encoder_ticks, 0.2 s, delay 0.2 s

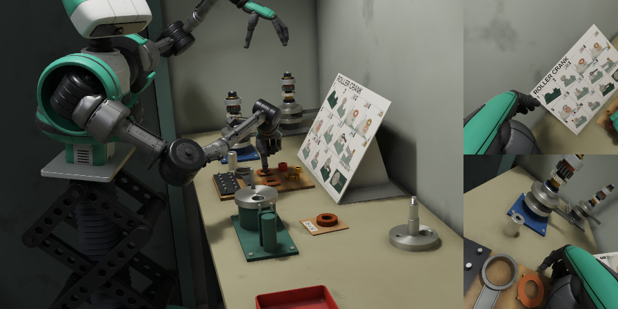R joints 58 5 -58 77 68 -72 -40, 462 145 42, 0 2 -100, -8 100 2, 44, tips 15 6 124, 15 87 126, 6 44 74, -10 40 66, -21 39 60. L joints 105 71 -60 112 82 -94 38, 480 294 384, 0 -1 -100, -100 1 0, 96, tips 15 12 123, 21 -106 124, 4 -106 125, -13 -107 122, -28 -104 102. Torso joints 228. Base. Camera 581 -1564 660, -12 94 -32, 99 10 -8
2709,2102,1385,2929,2820,1232,1591,44,15,6,124,15,87,126,6,44,74,-10,40,66,-21,39,60,3243,2857,1369,3319,2983,977,2476,96,15,12,123,21,-106,124,4,-106,125,-13,-107,122,-28,-104,102,228,0,0,2048

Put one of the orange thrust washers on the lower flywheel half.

2699,2102,1381,2918,2816,1243,1579,45,15,6,124,16,87,125,6,44,74,-10,40,66,-21,39,60,3243,2856,1369,3318,2983,977,2476,96,15,12,123,21,-106,124,4,-106,125,-13,-107,122,-28,-104,102,228,0,0,2048
